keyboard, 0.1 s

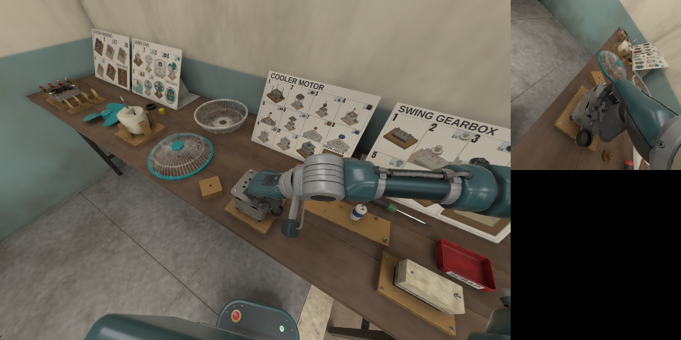R 14 437 249, -3 99 11, -89 -8 45, 1, tips 17 35 105, 18 59 108, 6 45 63, -10 43 56, -22 42 51. Base. Camera 553, 0 76 65, 100 0 0

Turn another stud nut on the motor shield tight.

> q7 l1 z4 index 0 1 0
